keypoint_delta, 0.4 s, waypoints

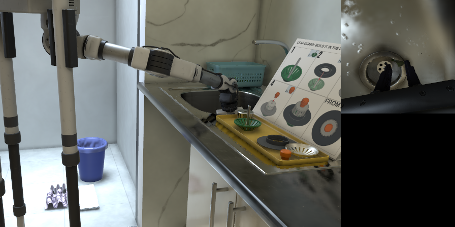R 281 505 1428, 17 98 -1, 98 -17 -3, 30. Base. Camera 1196, 1 28 96, 100 -4 0

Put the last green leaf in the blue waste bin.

R498512500501500501501500499
